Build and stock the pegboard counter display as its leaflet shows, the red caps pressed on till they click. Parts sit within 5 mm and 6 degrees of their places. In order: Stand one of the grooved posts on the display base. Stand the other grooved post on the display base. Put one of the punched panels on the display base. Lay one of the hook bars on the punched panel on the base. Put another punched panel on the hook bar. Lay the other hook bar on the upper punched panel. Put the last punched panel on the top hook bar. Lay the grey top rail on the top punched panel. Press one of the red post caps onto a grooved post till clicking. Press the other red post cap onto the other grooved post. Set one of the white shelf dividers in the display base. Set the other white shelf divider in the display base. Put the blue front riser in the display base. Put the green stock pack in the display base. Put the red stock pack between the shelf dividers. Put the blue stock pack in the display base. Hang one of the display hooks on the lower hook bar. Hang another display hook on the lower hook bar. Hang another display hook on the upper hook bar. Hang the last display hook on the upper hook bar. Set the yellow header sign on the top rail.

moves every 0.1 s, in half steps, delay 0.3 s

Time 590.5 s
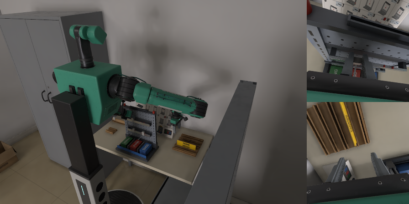C528 R537745577504600503441505419059e556646496 L451718591545570556586483452019e340706583

L501502497512498521500
L499502498507500514500
L497502499503500507500
hold
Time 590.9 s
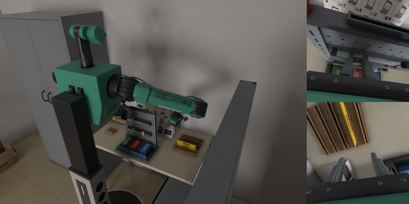C528 R537745576504600503441505419059e556646495 L450719591540571559587491452019e343707582

hold
hold
L496500502500500500513
hold
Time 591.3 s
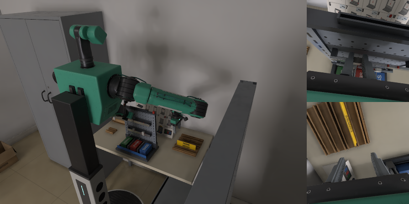C528 R537745576504600503441505419059e556646496 L451720591535571561588499452019e346707582

hold
hold
hold
hold
